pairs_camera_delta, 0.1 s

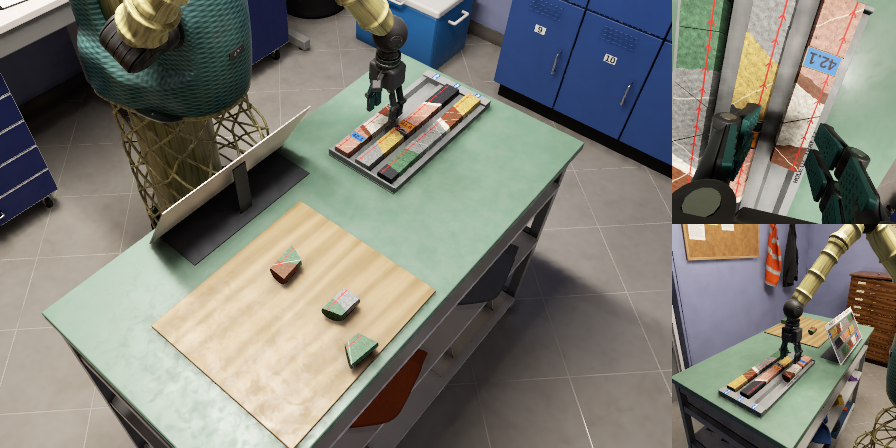R 131 -313 1703, 1 63 77, -76 -50 42, 59. Base. Camera 1210, 0 -64 -77

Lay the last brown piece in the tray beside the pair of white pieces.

position x=-19 y=+42 z=-42 rotation rx=-0.1 ry=-0.3 rz=-0.2 | base forward=+0 left=+0 turn_left=+0.0
